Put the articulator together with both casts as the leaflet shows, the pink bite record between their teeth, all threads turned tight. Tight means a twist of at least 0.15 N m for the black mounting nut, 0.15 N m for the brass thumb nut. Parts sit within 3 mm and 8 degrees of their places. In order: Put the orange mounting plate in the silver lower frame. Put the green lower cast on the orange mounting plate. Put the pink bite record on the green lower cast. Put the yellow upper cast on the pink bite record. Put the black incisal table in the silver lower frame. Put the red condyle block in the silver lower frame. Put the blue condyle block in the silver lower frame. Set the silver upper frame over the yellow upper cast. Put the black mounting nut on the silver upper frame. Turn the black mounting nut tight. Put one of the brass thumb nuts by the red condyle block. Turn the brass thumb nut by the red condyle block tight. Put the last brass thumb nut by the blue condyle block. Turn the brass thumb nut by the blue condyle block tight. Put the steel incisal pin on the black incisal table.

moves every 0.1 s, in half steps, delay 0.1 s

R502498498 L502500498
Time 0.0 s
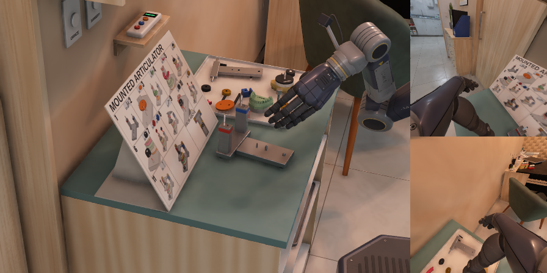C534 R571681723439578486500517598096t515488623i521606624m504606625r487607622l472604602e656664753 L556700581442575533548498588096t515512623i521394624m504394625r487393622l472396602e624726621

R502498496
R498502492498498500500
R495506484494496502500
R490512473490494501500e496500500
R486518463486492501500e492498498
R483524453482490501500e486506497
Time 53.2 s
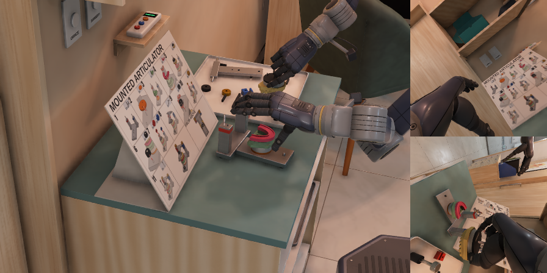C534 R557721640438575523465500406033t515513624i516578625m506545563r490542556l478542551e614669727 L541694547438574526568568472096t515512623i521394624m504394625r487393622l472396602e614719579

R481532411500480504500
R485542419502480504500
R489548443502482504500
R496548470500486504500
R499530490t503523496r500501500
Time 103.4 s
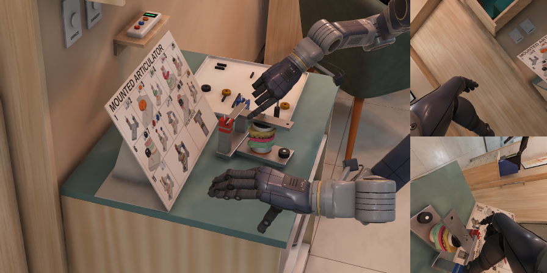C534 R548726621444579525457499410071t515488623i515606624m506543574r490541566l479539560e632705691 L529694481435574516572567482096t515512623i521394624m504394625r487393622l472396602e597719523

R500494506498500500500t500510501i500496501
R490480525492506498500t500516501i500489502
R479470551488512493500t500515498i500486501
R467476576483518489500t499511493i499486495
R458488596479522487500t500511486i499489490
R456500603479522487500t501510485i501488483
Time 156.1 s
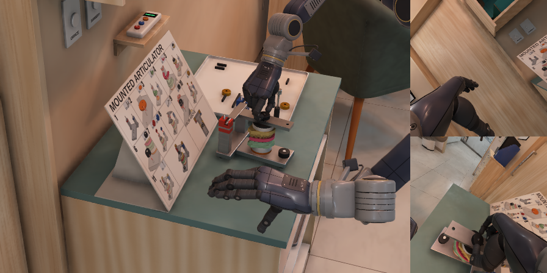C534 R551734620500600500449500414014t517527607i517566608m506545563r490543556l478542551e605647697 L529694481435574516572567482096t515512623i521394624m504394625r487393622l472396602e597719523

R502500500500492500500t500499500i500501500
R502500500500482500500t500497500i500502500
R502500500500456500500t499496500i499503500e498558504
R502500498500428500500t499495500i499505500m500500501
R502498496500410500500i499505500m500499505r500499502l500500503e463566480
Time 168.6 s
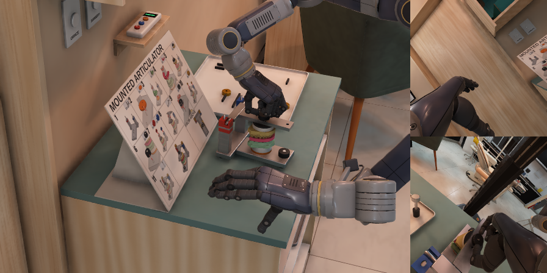C534 R551734619499600501594501465014t516526607i518566608m507544567r491540559l479540554e578664674 L529694481435574517572567482096t515512623i521394624m504394625r487393622l472396602e597719523

R502500504498584500500e548510561
R502500502498564498500m500500497l500501498
R500500500500536500500r499501498l500501498
hold
R502500502500502500500
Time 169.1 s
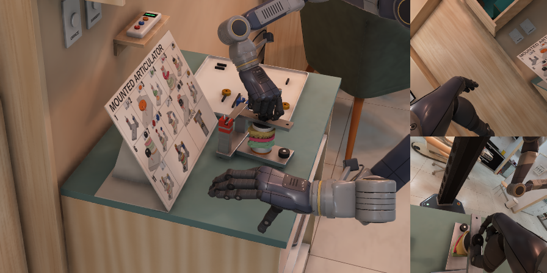C534 R551734619500600500567501426014t515526607i518566608m507544564r490541556l478541552e587665684 L529694481435574516572567482096t515512623i521394624m504394625r487393622l472396602e597719522

Rm500501499r500502499
R502500502500504500500
R502500502500518500500
R502500502500530500500e517498517
R502500502500524500500
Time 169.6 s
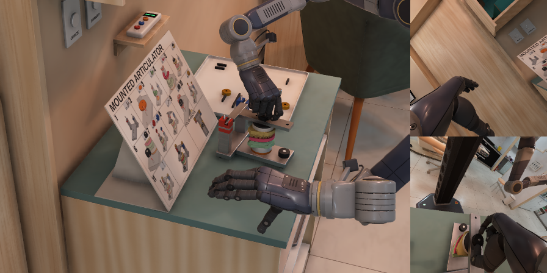C534 R551734619500600501558500419014t514527607i518566608m507545563r490543556l478541551e589665686 L529694481435574517572567482096t515512623i521394624m504394625r487393622l472396602e597719522

hold
Rt507520490
hold
R502500502498504500500
R502500502498518500500
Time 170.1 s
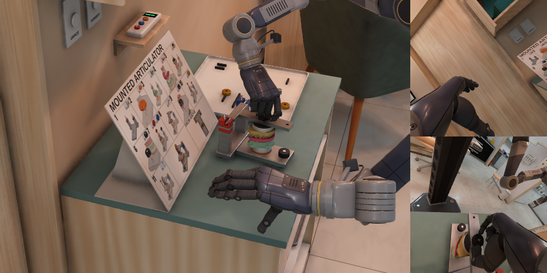C534 R551734619500600500554500416014t514527607i518566608m507545563r490543556l478541551e590665687 L529694481435574517572567482096t515512623i521394624m504394625r487393622l472396602e597719523

R502500502500532500500
R502500502500524502500
R502500502500510502500
hold
hold
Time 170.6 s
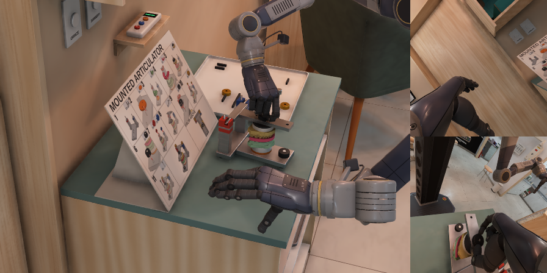C534 R551734619500600500542500409014t514527607i518566608m507545563r490543556l478541551e593665690 L529694481435574516572567482096t515512623i521394624m504394625r487393622l472396602e597719523

R500502502500518500500t508520490e509492509
R500502502500534500500
R500500502500526500500
hold
hold
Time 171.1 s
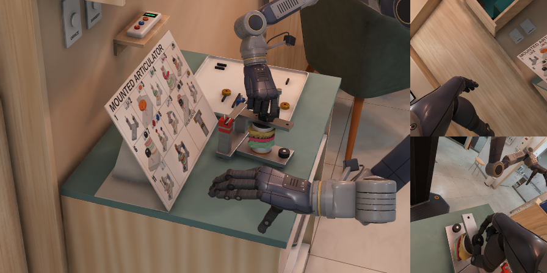C534 R551734619500600500527500404014t515527607i518566608m507545563r490543556l478541551e596664692 L530694481435574516572567482096t515512623i521394624m504394625r487393622l472396602e597719522

R500502502500520500500
R502502502500536500500
R502502502498526500500
R502502502498510500500
R500502502500504500500
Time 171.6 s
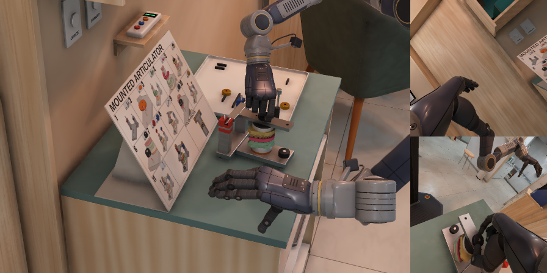C534 R551734619500600500512500401014t515527606i518566608m507545563r490543556l478541551e600664695 L529694481435574516572567482096t515512623i521394624m504394625r487393622l472396602e597719522

hold
Rt508519491
Rt506515494i501485493
R500502502500504502500t502505498i500494498
Rt500499500i500501500
Rt500498500i501502500
R500498502t499496500i500503500
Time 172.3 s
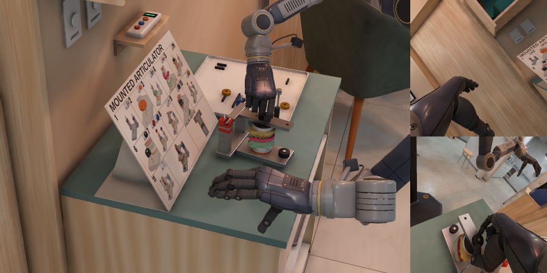C534 R551734620500600500511500401015t515526606i518568608m507545563r490543556l478541551e600664695 L529694481435574516572567482096t515512623i521394624m504394625r487393622l472396602e597719523

R502480500t499495500i500504500e498480500
R504458502t500494500i499508499m500499505r500498504l500499502
R513438523500502500500t501495500i499506499m500499506l501498505
R519428545500506500500m500500506r500498507l500499504
R526432568500508500500t501499500i499500500m500500506e564464532
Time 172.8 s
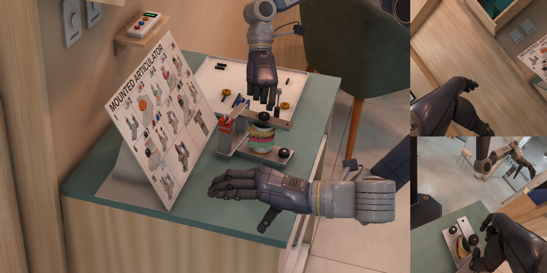C534 R553722625499600500508500400026t515519606i517576608m507544568r490541560l479540555e606657699 L529694481435574517572567482096t515512623i521394624m504394625r487393622l472396602e597719523

R531442582500508498500m500500505r500500504l500500502e572466530
R535452590500508498500m500499504r500500502e577478527
R534464592500506500500r500500502e575486521
R536478596500506500500r500500502l500500502e575492517
R536494598500508498500m500500501e571498512
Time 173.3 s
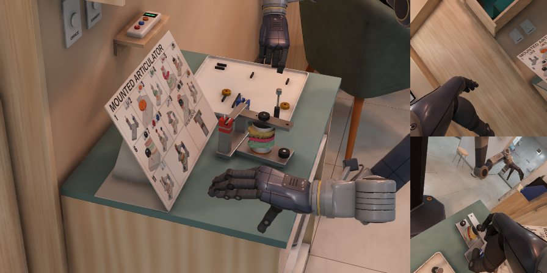C534 R561710649499600500501500400026t516519606i516575608m507543574r490540565l478540557e628651705 L529694481435574517572567482096t515512623i521394624m504394625r487393622l472396602e597719523

R534514596500508498500e562508508
R534536592500508500500l501500501e554522505
R529558580500506500500e544536505
R524576568502506500500e528540504
R519590551502508498500l500499501e518546499
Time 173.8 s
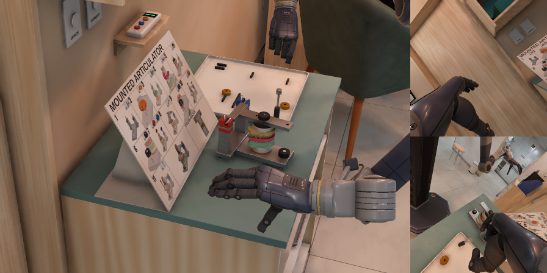C534 R569722673499600500494500400026t516519606i516575608m507543574r490541566l479540559e642658707 L529694481435574516572567482096t515512623i521394624m504394625r487393622l472396602e598719523

R516596537500508498500e508548498 Le498504498
R511602525500508500500e504552496
R507602514502508500500e500556494
R506584506502506500500e494544494
R504566502e494536494
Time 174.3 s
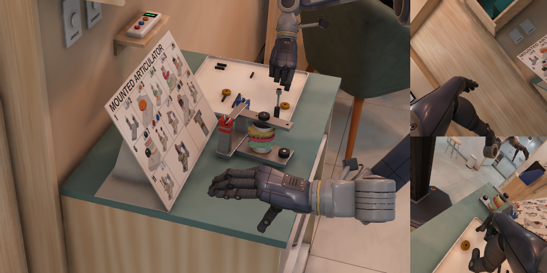C534 R572749679500600500487500401026t516519606i516575608m507543574r490541566l479539560e643672706 L529694481435574516572567482096t515512623i521394624m504394625r487393622l472396602e597719522

R502536500502502502500e498522496
Re498502500
hold
R502496498500500500500
hold
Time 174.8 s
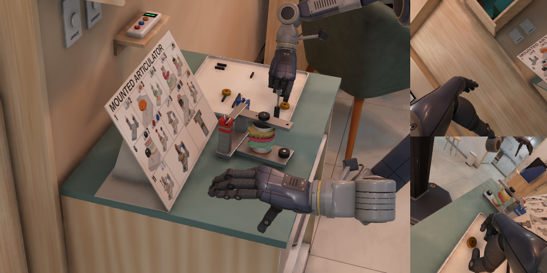C534 R572754680500600500486500401026t516519606i516575608m507543574r490541566l479539560e643674705 L529694481435574516572567482096t515512623i521394624m504394625r487393622l472396602e597719522

Re508530493
Re519560483
Re515568479
Re510566475
Re506566470
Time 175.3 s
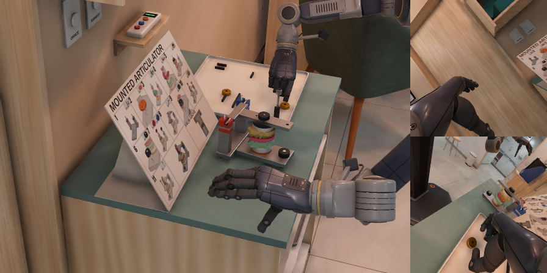C534 R572754680500600500486500401026t516519606i516575608m507543574r490541566l479539560e646687701 L529694481435574516572567482096t515512623i521394624m504394625r487393622l472396602e597719522

Re502566468
Re498550474
hold
hold
hold
